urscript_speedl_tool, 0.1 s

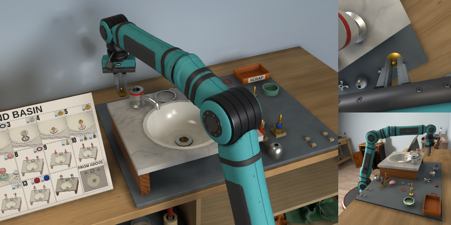R -192 778 1251, 0 100 0, -100 0 -1, 13. Camera 924, -2 58 81, 100 3 0

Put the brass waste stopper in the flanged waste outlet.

speedl(in_tool([-0.016, -0.155, -0.112, 0.00, 0.04, 0.69]), a=5)
rq_move(255)
